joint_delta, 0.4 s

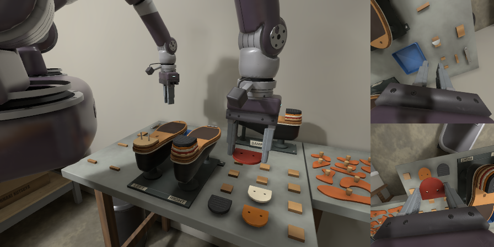R joints 3 28 27 102 2 23 -36, 420 -202 166, -1 2 -100, -52 85 2, 59. L joints 15 39 22 82 0 38 -17, 496 303 179, 0 1 -100, 5 100 1, 24. Torso joints 800. Base. Camera 107 -452 359, 50 80 -32, 85 -53 -1

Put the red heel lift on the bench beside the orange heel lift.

R593649486359488503417490
